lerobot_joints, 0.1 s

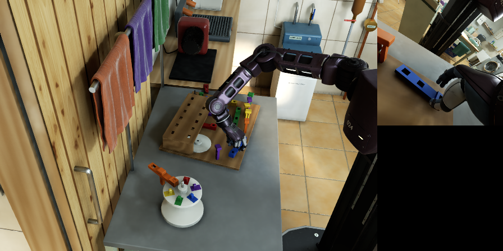R joints 81 54 -118 76 128 -75 -130, 398 -287 48, 0 0 -100, -73 68 0, 35, tips 12 16 104, 19 64 105, 6 63 105, -8 34 55, -18 33 50. Torso joints 751. Base. Camera 858 743 1093, -19 -74 -65, -97 23 2
{"j1.pos": 81.0, "j2.pos": 53.8, "j3.pos": -118.1, "j4.pos": 75.9, "j5.pos": 128.1, "j6.pos": -74.9, "j7.pos": -130.1, "grip.pos": 43, "thumb_x.pos": 12.4, "thumb_y.pos": 15.9, "thumb_z.pos": 104.1, "index_x.pos": 19.5, "index_y.pos": 63.7, "index_z.pos": 105.2, "middle_x.pos": 5.7, "middle_y.pos": 63.0, "middle_z.pos": 105.1, "ring_x.pos": -8.1, "ring_y.pos": 33.6, "ring_z.pos": 55.3, "little_x.pos": -18.3, "little_y.pos": 33.0, "little_z.pos": 49.8, "t1.pos": 751.0, "forward.pos": 0.0, "left.pos": 0.0, "turn_left.pos": 0.0}

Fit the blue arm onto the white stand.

{"j1.pos": 78.9, "j2.pos": 52.5, "j3.pos": -117.6, "j4.pos": 73.7, "j5.pos": 128.2, "j6.pos": -74.1, "j7.pos": -131.2, "grip.pos": 43, "thumb_x.pos": 12.5, "thumb_y.pos": 15.7, "thumb_z.pos": 104.1, "index_x.pos": 19.4, "index_y.pos": 63.7, "index_z.pos": 105.2, "middle_x.pos": 5.7, "middle_y.pos": 63.0, "middle_z.pos": 105.0, "ring_x.pos": -8.1, "ring_y.pos": 33.6, "ring_z.pos": 55.3, "little_x.pos": -18.2, "little_y.pos": 33.0, "little_z.pos": 49.9, "t1.pos": 751.0, "forward.pos": 0.1, "left.pos": 0.2, "turn_left.pos": 0.0}
